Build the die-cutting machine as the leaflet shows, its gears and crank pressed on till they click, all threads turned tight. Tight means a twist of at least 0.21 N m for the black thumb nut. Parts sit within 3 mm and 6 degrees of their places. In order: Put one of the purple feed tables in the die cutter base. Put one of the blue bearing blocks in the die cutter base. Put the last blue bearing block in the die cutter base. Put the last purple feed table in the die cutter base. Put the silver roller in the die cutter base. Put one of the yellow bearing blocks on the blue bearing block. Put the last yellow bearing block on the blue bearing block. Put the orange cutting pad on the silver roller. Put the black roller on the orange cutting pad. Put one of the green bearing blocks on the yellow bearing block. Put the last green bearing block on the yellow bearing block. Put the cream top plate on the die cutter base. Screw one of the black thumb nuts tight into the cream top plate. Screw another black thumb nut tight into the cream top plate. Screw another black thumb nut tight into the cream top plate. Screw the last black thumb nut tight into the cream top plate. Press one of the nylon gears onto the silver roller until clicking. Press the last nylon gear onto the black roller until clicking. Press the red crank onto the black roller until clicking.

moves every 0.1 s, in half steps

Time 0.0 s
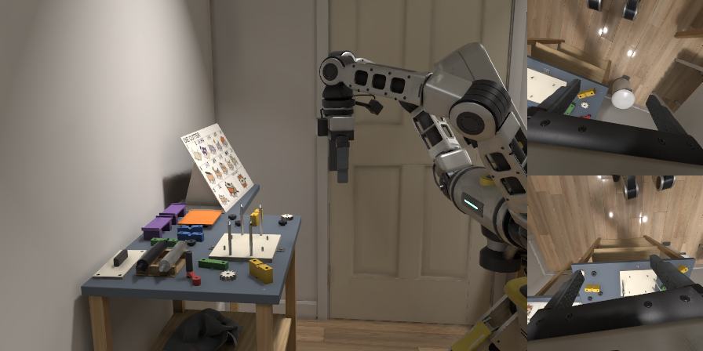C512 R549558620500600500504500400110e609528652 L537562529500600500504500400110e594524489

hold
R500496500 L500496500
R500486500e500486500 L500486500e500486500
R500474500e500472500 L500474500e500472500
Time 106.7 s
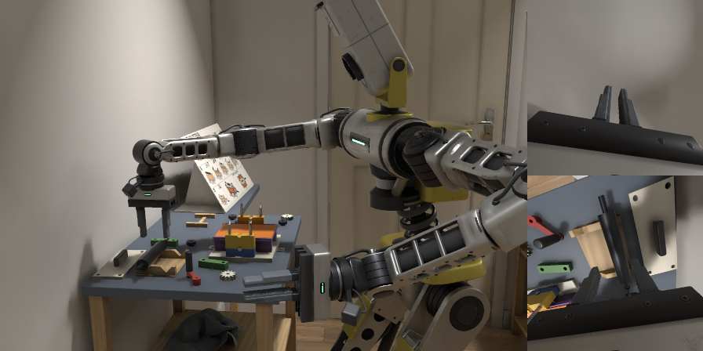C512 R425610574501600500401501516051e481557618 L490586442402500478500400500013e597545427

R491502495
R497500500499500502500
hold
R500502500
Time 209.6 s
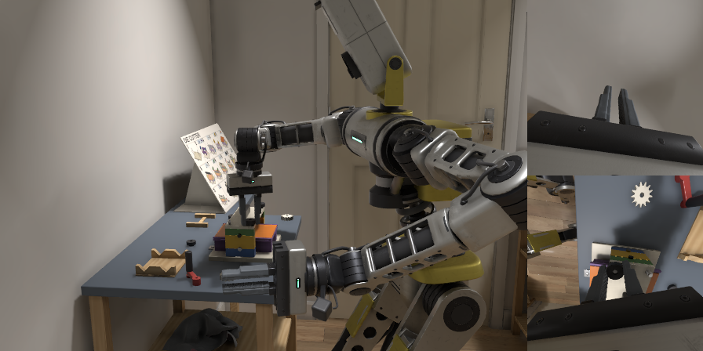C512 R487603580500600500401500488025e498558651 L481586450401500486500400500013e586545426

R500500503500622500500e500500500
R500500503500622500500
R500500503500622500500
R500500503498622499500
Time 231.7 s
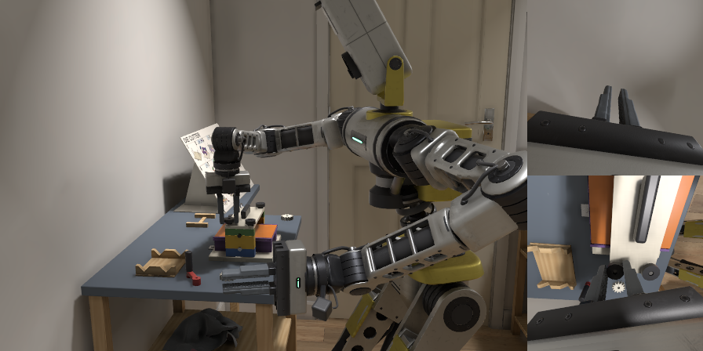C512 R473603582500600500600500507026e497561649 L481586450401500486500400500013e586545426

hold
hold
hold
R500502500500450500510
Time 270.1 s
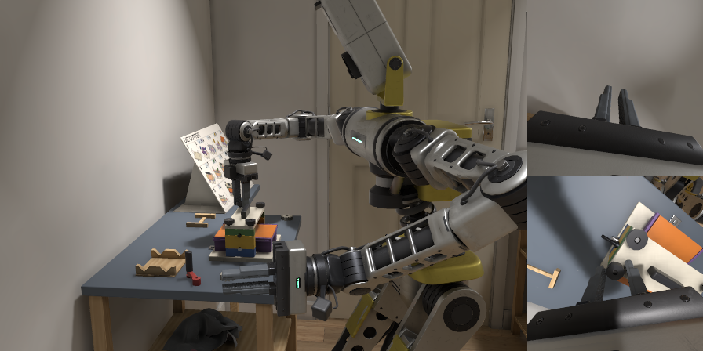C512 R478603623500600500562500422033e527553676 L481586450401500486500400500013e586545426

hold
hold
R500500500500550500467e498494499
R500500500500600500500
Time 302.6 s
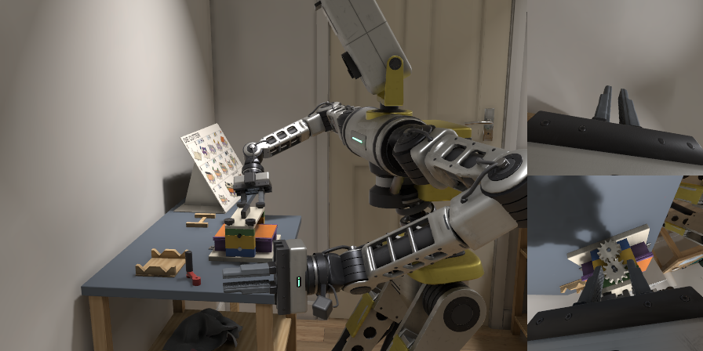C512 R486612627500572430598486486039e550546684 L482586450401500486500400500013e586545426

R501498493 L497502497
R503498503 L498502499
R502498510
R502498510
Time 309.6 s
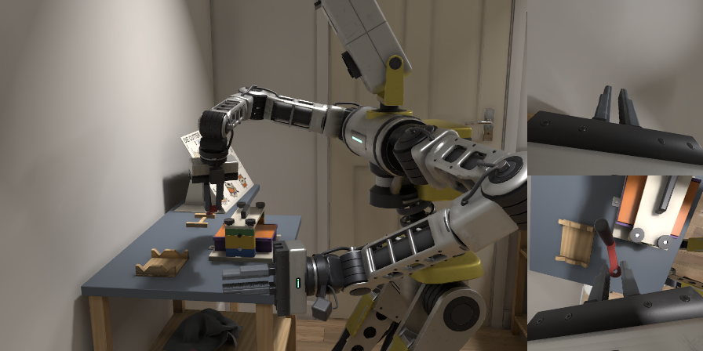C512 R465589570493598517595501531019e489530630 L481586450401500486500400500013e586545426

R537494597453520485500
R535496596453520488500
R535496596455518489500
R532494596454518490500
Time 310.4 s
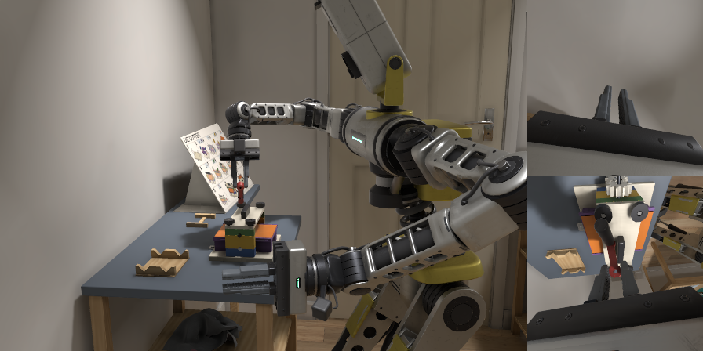C512 R480586611502586449600500503019e537544681 L481586450401500486500400500013e586545426

R528492598454518499500e627516524
R528500598453518500500e612518512 Le501504498
R523524586458516501500
R516558565469512503500
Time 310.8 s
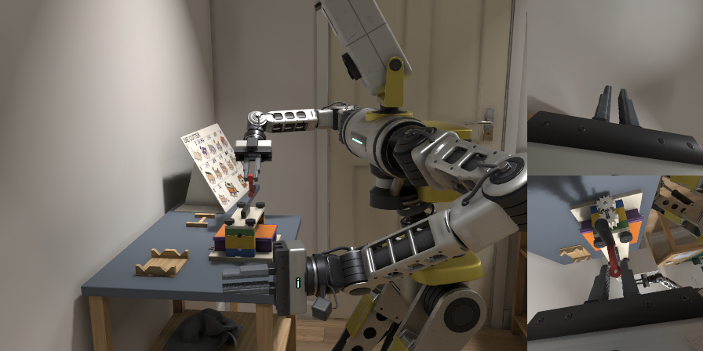C512 R486586631492564424599500490019e561548684 L481586450401500486500400500013e586545426

R510588542483506502500
R505602519492502501500
R502596504
R500576500
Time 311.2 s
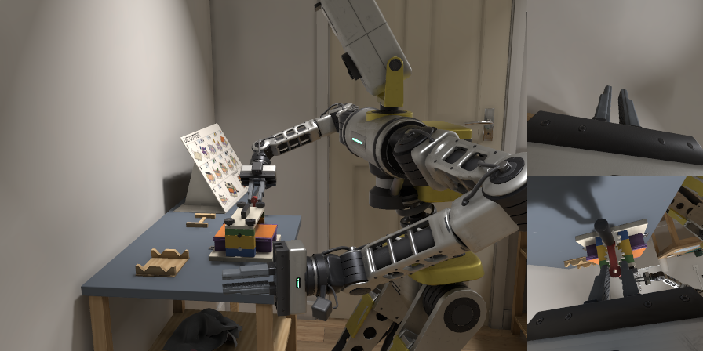C512 R487606636489557418599500487019e560547684 L481586450401500486500400500013e586545426

R500546500
R500520500
hold
hold
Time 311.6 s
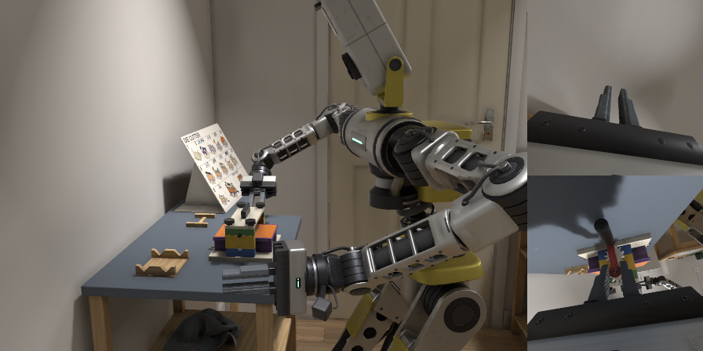C512 R487612636489557419599500487019e557548684 L481586450401500486500400500013e586545426

hold
hold
hold
R500498500
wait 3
R499498489
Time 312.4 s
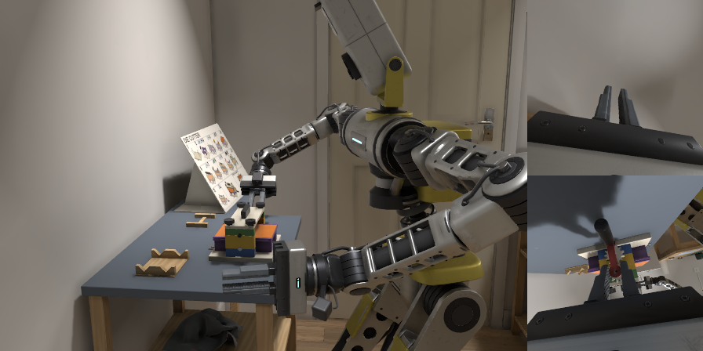C512 R487612636489557419599500487019e557548684 L481586450401500486500400500013e586545426

R497498479
R498498477
R498500480
R497498479
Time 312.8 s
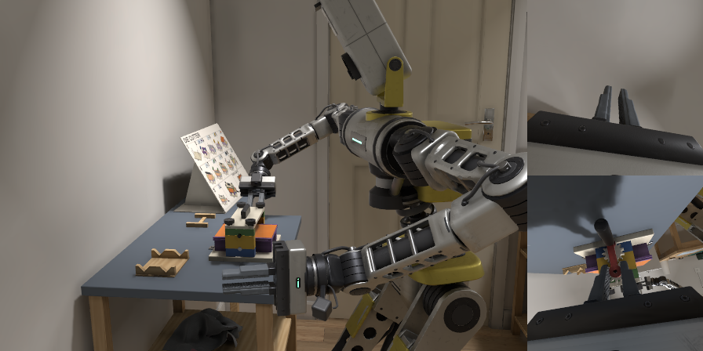C512 R487612632489558419599500487019e557548684 L481586450401500486500400500013e586545426

R498498480
R499498489
hold
R499498494497500500500
hold
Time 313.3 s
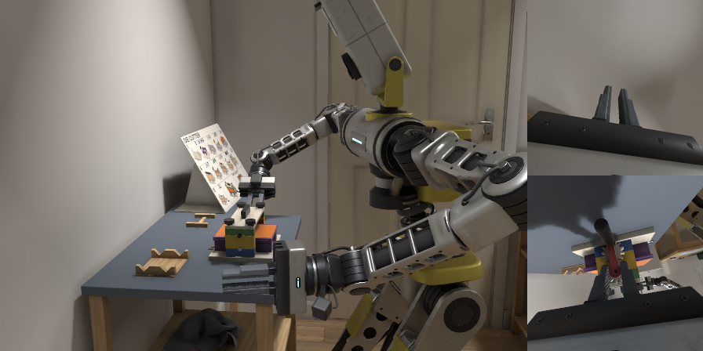C512 R486612630489558419599500487019e556547684 L481586450401500486500400500013e586545426

hold
R500498490
R499498486
R498498483
R498498477
R497498475
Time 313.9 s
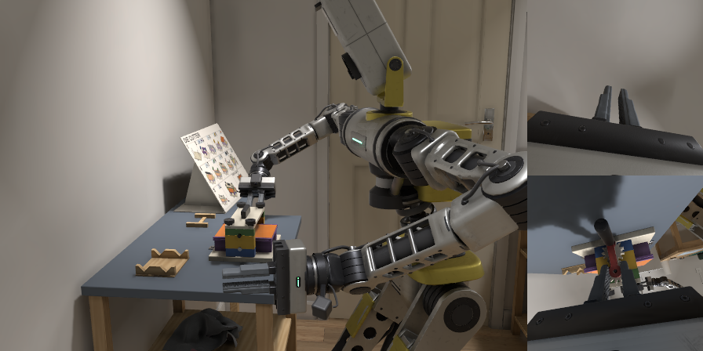C512 R486612630489558419599500486019e556547684 L481586450401500486500400500013e586545426

R497498472
R497496472 L501502496
hold
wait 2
R498496477
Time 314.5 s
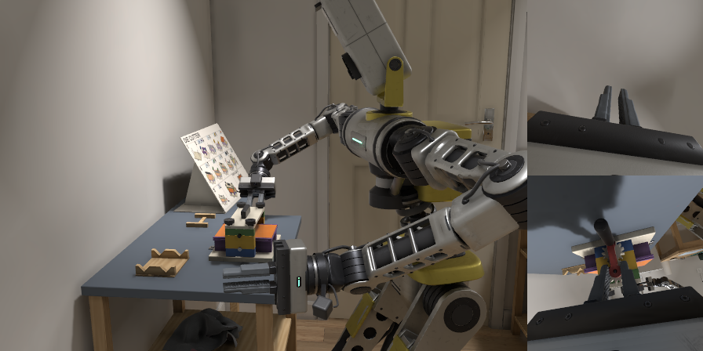C512 R486612630489558419599500486019e556547684 L482586450401500486500400500013e586545426

R499496486 L497502497
R499496492
R501496498
R502496504
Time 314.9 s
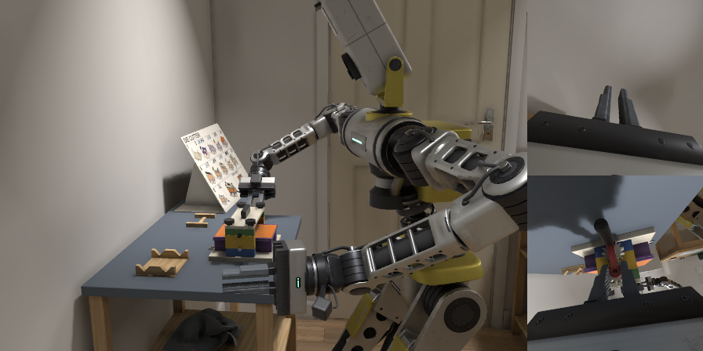C512 R486612630489558419599500486019e556547684 L481586450401500486500400500013e586545426

R502498510
hold
R501498506
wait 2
R502498507500500500531
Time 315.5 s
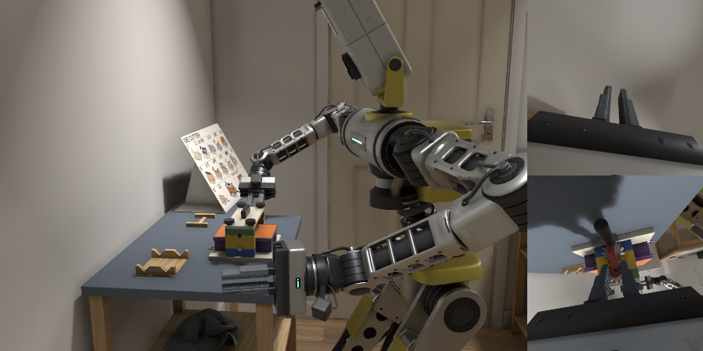C512 R487612631489557419599500487019e556547684 L481586450401500486500400500013e586545426

hold
hold
R499500502
R499498507e506508499 Le498500499
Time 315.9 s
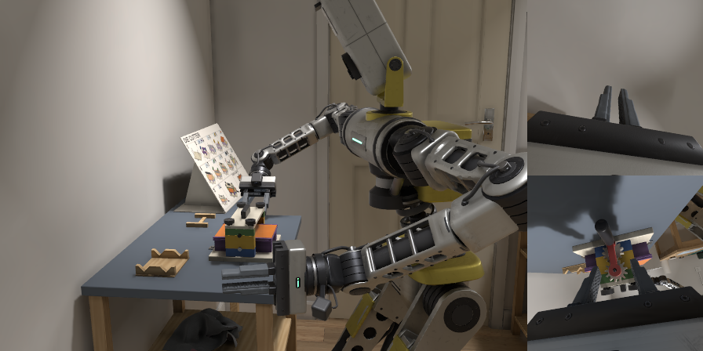C512 R487612632489557419599500486050e557547684 L481586450401500486500400500013e586545426

R502490523
R505478538
R506464549
R507450558
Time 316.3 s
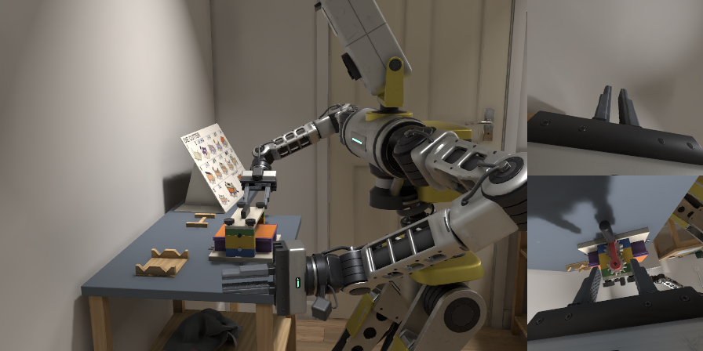C512 R488607639489557419599500486050e560548684 L481586450401500486500400500013e586545426

R507440560
R507444552
R504458539
R503474525
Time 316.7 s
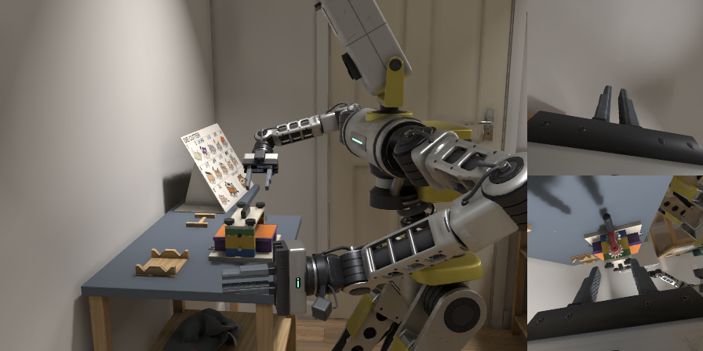C512 R489597649489557419599500486050e565547684 L481586450401500486500400500013e586545426

hold
hold
hold
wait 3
R500502500
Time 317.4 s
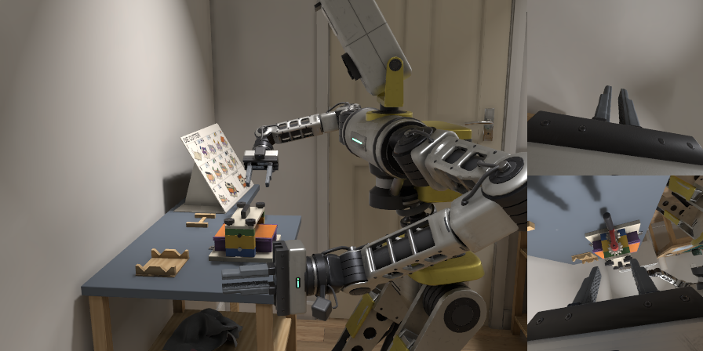C512 R489595651489557419599500486050e565547684 L481586450401500486500400500013e586545426

hold
hold
hold
hold
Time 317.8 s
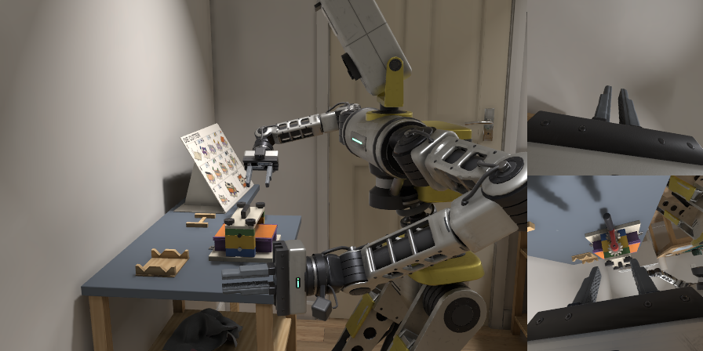C512 R489595651489557419599500486050e565547684 L481586450401500486500400500013e586545426

hold
hold
hold
hold
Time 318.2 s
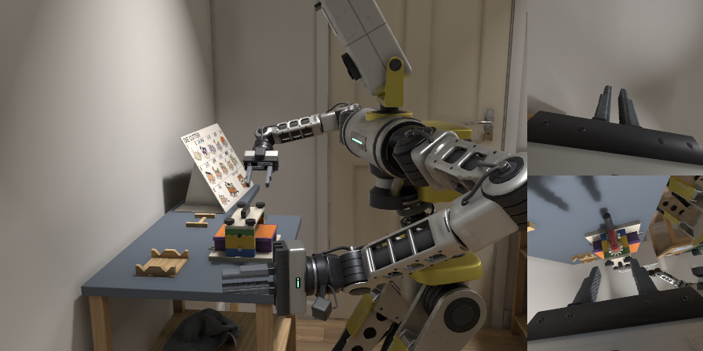C512 R489595651489557419599500487050e565547684 L481586450401500486500400500013e586545426

done
